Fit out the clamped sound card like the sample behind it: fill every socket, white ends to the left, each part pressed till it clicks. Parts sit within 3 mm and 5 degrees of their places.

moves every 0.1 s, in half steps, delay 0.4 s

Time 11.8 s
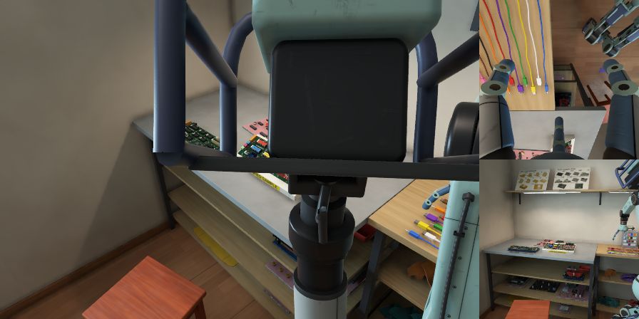C534 R627660408500600501401500485142t500418647i571541647m429541647e577563344

hold
E508501
E529505
E559511
E592517
E620522
E640525
E650527
E650527
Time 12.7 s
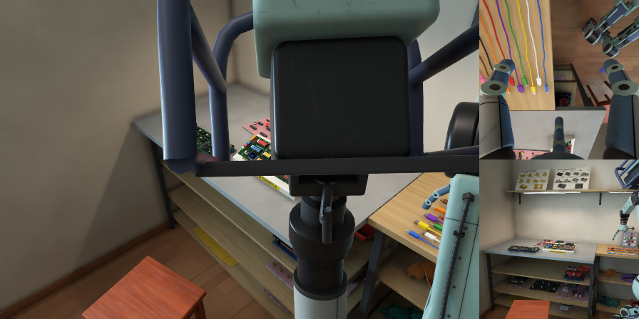C534 R627660408500600501401500485142t500418647i571541647m429541647e577563344

E639525
E619521
E589515
E554509
hold
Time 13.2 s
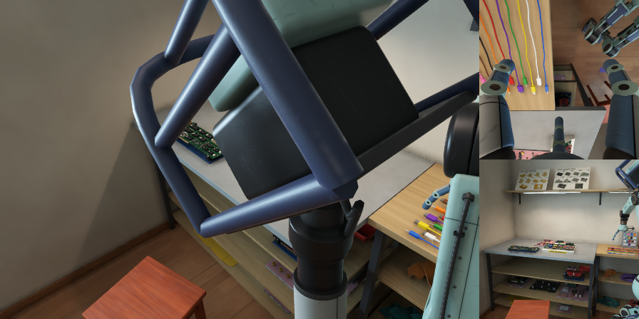C534 R627660408500600501401500485142t500418647i571541647m429541647e577563344

hold
hold
hold
hold
hold
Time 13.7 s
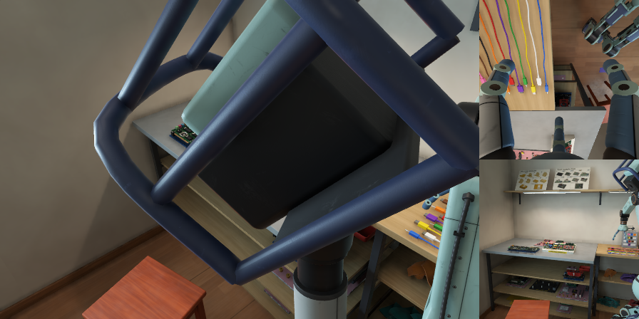C534 R627660408500600501401500485142t500418647i571541647m429541647e577563344

hold
R500492500e500494500
R500480500e501480497
R500466500e501466497
R500456500e501460497
R501450502e500458496
R501450502e500458496
R498458501e501460497
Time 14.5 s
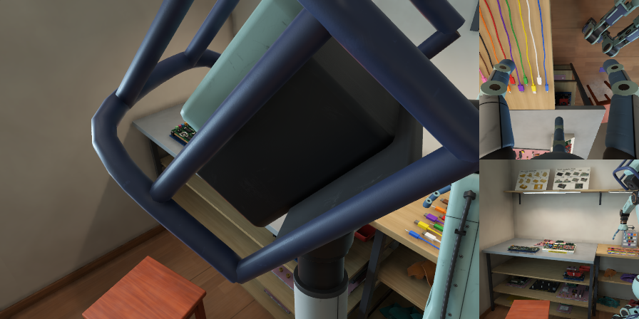C534 R627657408500600501401500485142t500418647i571541647m429541647e577562344

R498462501e502460499
R501458502e502458499
R501456502e502456499
R500460500e502456499
R500462500e502456499
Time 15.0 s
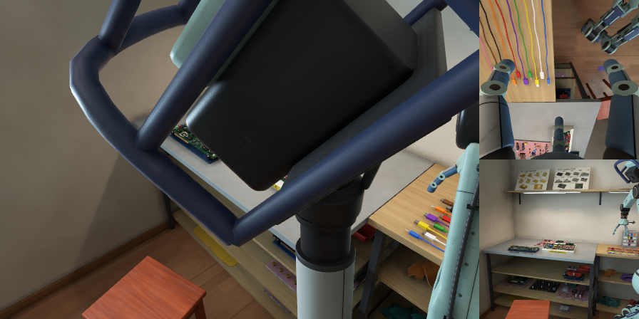C534 R627645408500600501401500485142t500418647i571541647m429541647e577550343

R500464500e503456501
R500474500e504456505
R499488498e504468505
hold
R501502497
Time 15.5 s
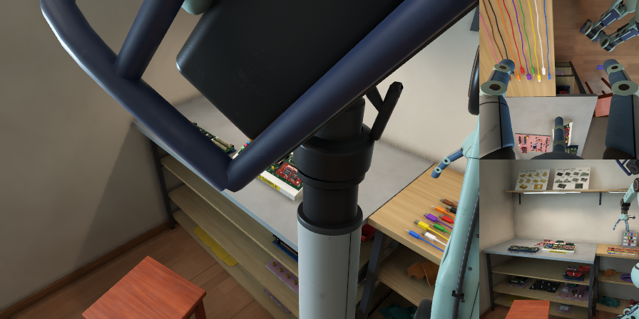C534 R627633408500600501401500485142t500418647i571541647m429541647e578539343

hold
hold
hold
E511505
E536514
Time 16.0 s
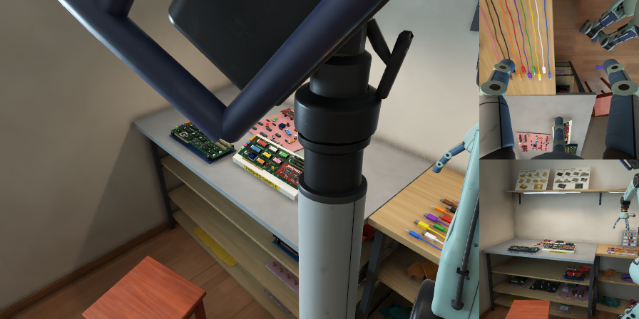C534 R627630408500600500401500485142t500418647i571541647m429541647e579532344

E570527
E601539
E624548
E632552
E625549
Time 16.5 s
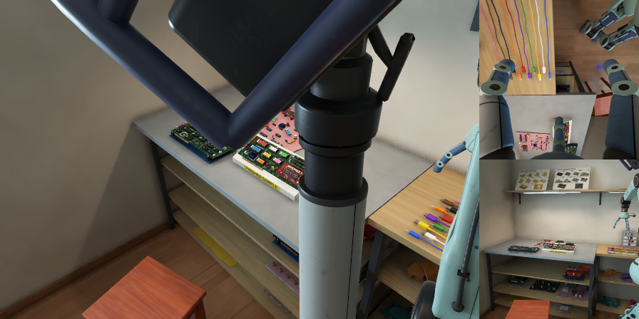C534 R627630408500600500401500485142t500418647i571541647m429541647e579532344

E602540
E567526
hold
hold
hold
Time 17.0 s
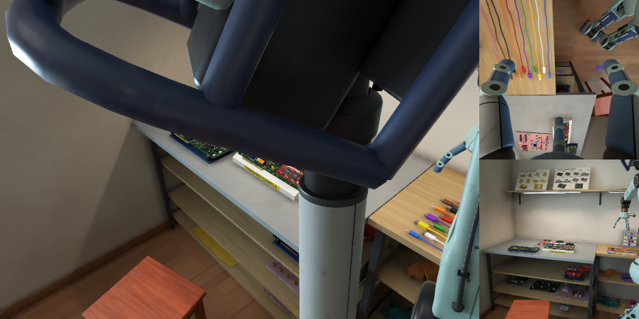C534 R627630408500600501401500485142t500418647i571541647m429541647e579532344

hold
hold
hold
hold
E494499
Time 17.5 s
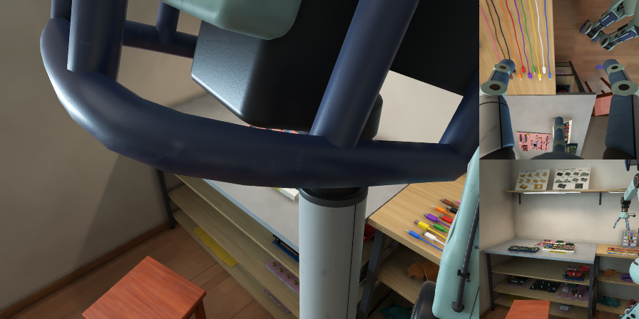C534 R627630408500600501401500485142t500418647i571541647m429541647e579532344

E480497
E460494
E437490
E414487
E392483
E372480
E355477
E340475
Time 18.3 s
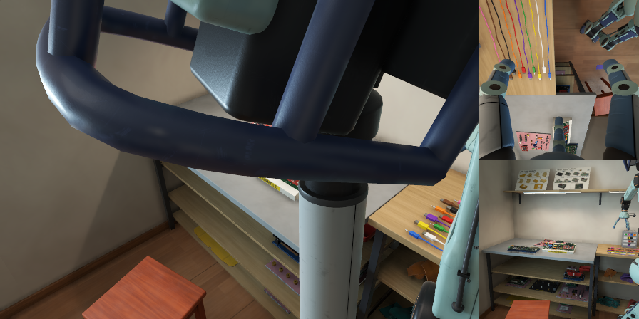C534 R627630408500600501401500485142t500418647i571541647m429541647e579532344

E329474
E321473
E318472
E319472
E321472
